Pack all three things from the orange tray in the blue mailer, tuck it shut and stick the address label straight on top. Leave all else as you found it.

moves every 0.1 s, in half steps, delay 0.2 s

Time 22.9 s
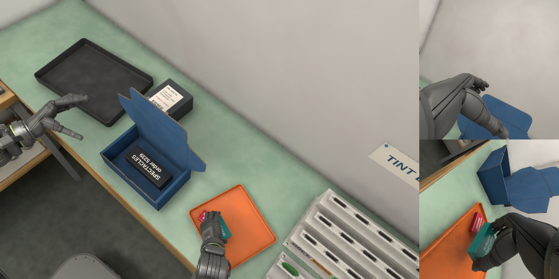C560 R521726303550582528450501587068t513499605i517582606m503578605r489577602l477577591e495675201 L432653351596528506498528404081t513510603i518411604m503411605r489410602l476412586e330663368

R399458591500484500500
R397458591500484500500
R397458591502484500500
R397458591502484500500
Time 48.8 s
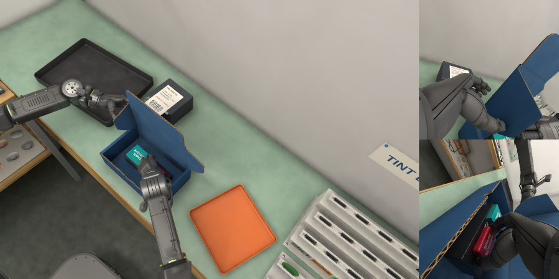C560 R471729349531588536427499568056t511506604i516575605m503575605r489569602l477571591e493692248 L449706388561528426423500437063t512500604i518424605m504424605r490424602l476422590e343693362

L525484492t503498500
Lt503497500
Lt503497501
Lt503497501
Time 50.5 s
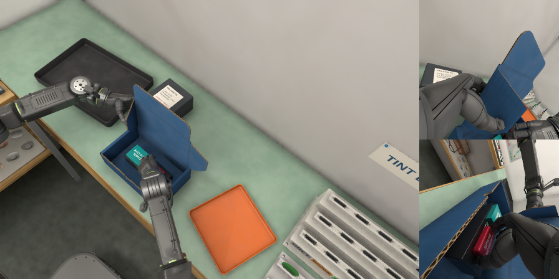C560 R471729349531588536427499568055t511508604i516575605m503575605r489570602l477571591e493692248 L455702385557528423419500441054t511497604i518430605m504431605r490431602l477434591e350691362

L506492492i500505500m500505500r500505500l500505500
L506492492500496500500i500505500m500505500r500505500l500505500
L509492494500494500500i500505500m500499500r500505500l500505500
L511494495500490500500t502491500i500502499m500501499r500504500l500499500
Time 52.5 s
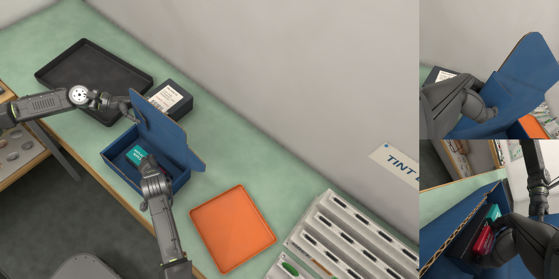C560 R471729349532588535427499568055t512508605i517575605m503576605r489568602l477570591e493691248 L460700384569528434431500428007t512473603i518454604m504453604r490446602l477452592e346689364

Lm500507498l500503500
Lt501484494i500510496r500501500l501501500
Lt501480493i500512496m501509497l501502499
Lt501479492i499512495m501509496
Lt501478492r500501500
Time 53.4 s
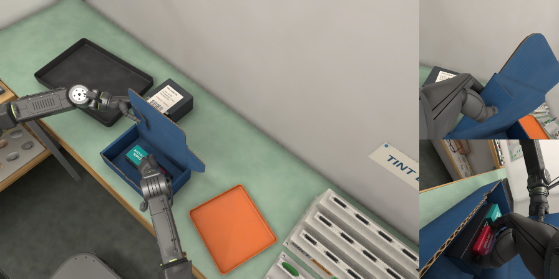C560 R471729349532588535427499568055t512508605i517575605m503576605r489568602l477570591e493692248 L460700384570528434431500428004t511473604i514457605m503456605r490449601l476457592e346690363

Rt500499500i500503500m500503500r500503500l500503500 L469500516t500501499i501498499m500498499r500497500l500498500
R500502500t500498500i501503500m500503500r500504500l500503500 L459500526t500501499i501497499m500498499r500497500l500498500e476496502
R500496500t501492500i501507500m500506500r500511500l500506499 L452498539t500507500i500488500m500486500r500491501l500488500
R500488500500500498500t501494500i502508500m500503500r500511500l500506499 L442498549t501514500i501479500m500480499r500488501l501481499
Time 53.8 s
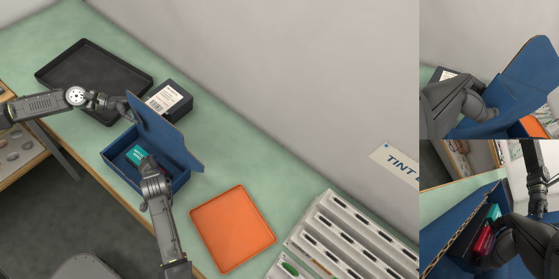C560 R471729349532588535427499568060t512505604i516577605m503578605r489570601l477572591e493692248 L457700384571528435432501426011t512477604i518453605m503453606r490446601l476454592e342690364

R498470499i502507500m500501500r500507500l500504499 L443498543502498501500t501521500i499478500m500477499r500486501l501475498
R500448498i501500500m500498500r500501500 L446498522509496502500t501516500i499484500r500486500l501483499
R502432491501502504500i500496500m500497500l500502499 L446496497519492504500t500507500m500493500r500490500l500492500
R507426486500506510500i499495500l500502499 L440498475529486507500t500499500r500496500
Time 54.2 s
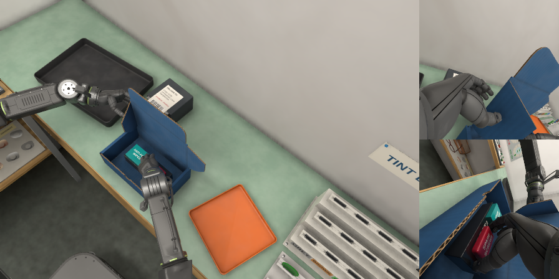C560 R471728350532588534427500568072t512499604i518585605m503582605r489581602l477579590e493691248 L449700391571528436433500426043t512490604i519435605m503434605r490434602l477435592e338689364

R516432480500512518500t500501500i500496500l500501500 L436502458535482510500t500497500
R522446474500516525500i500498500e514478474 L435504444539480509500t500497500r500501500l500499500
R528462471501518529500 L437508435537484507500r500501500l500498500e418412501
R526476473500516527500 L450508438530490505500e436454493
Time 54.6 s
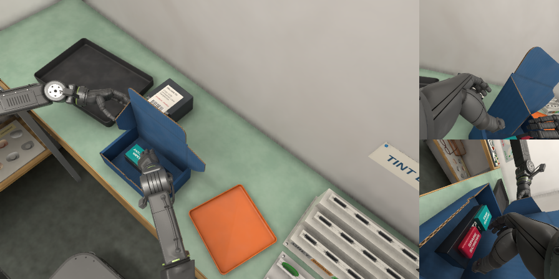C560 R472717348529589534429497570068t513499604i518580605m503579605r489580602l477581589e495687247 L441701390574538444438507422056t513496604i518427605m503427605r490425602l477427592e326685364

R523486476499514523500 L462506445523494503500
R518492481500512518500 L472504453519494504500
R516494482500510518500 L476506461517492504500
R516494482500510518500 L475506463517490504500
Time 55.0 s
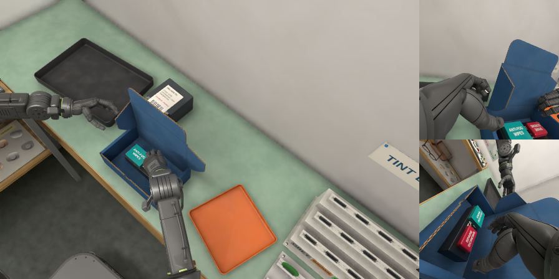C560 R476713344519593532436487576067t513500604i518579605m503579605r489580602l477580590e497685242 L432702382576550458443519420055t513495604i518427605m503427605r490426602l477425592e314677363

R522490474500514525500 L474510451526488504500
R529488466501520531500 L474514436534484506500
R538486460501524539500 L493514428541480508500
R541484455502526543500 L515510428546478509500
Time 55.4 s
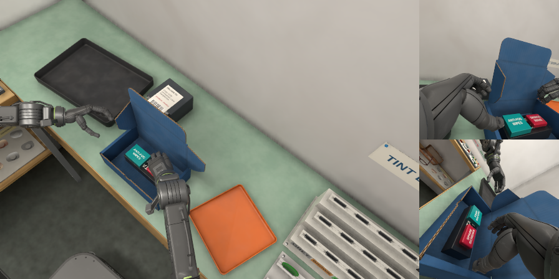C560 R479712342511595531443481580067t513500604i518579605m503579605r489580602l477580590e498685238 L429704376576555467446526420055t513495604i518427605m503427605r490426602l477425592e309685359

R542486455501526545500 L548504435545476508500
R542486455501526545500 L572502441545476508500
R542486455500526543500 L587502444545476508500
R542486455500526543500 L593502442546478509500
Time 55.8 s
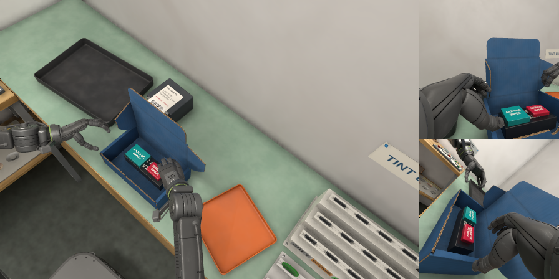C560 R483710336497595531457471585067t513500604i518579605m503579605r489580602l477580590e498685229 L429706367576564485452539421055t513495604i518427605m503427605r490426602l477425592e311698354

R541486455500526543500 L595502442546478509500e644564475
R541486455503528545500 L596502439546478509500e645550469
R541486455503528545500 L595504442546478509500
R540486453501526545500 L594506446544480510500
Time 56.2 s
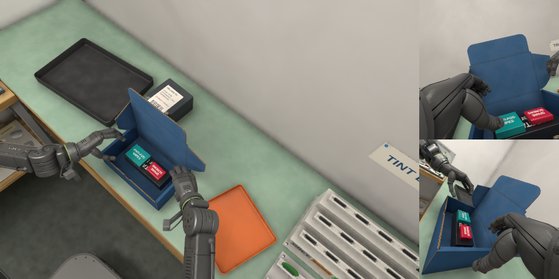C560 R490708330479592532477463590067t513500604i518579605m503579605r489580602l477580590e498685221 L442708359573568511459555427055t513495604i518427605m503427605r490426602l477425592e331711351

R540486453500526543500 L587512460539482509500
R538486454500526543500 L579520477532486506500
R539488456500526543500 L566528500522490505500e570502475
R537488458501526545500 L554536518513494503500e548496486
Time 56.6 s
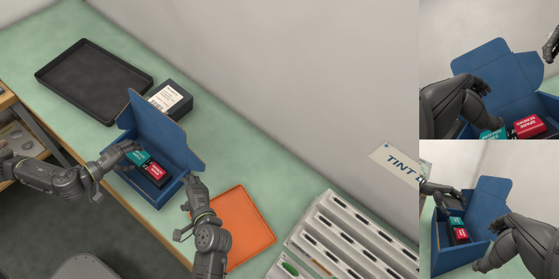C560 R497705322460584538503460592067t513500604i518579605m503579605r489580602l477580590e497683213 L459709351565566537464570439055t513495604i518427605m503427605r490426602l477425592e352717345

R535488465501526545500 L542536527
R533490475501526545500 L529532528
R534492494500528543500 L517520520
R531496511502528543500 L507510513
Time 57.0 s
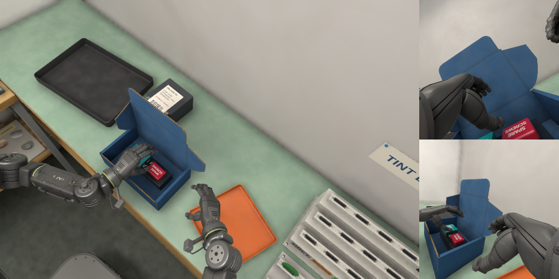C560 R503703316447572544525463590067t513500604i518579605m503579605r489580602l477580590e495682206 L469714353561563547465575445055t513495604i518427605m503427605r490426602l477425592e361717342

R529498528502526543500
R528502538503526545500e506518532
R527502545501526545500
R526502549500528543500
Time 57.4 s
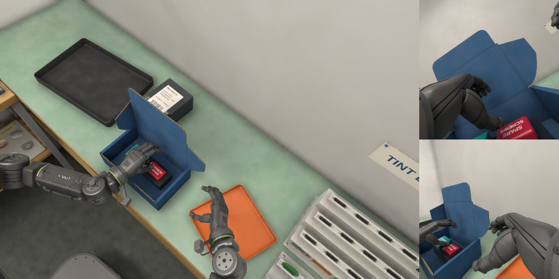C560 R508702316439559553546471584067t513500604i518579605m503579605r489580602l477580590e495683205 L471716355561563547464575445055t513495604i518427605m503427605r490426602l477425592e363717341

R526502549500528543500
R527502551500526543500
R532506556501524539500
R538510563502520533500
